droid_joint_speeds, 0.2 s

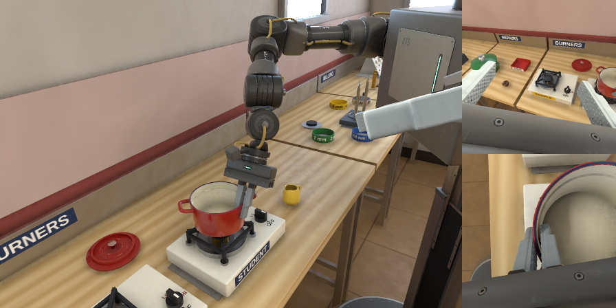R joints 96 -3 -113 90 -43 -12 -62, 541 116 1011, 28 41 -87, 88 -46 7, 7. L joints 64 117 -42 143 -30 -6 -80, 414 447 1357, 93 -20 -31, -30 -89 -34, 110. Torso joints 841. Camera 536 711 1464, 3 -89 -45, -100 -1 -6

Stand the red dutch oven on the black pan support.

[-0.09, -0.01, -0.03, -0.12, 0.06, 0.10, -0.12, 1.00, -0.01, -0.01, 0.01, 0.00, -0.01, -0.01, 0.00, 0.00, 0.000]
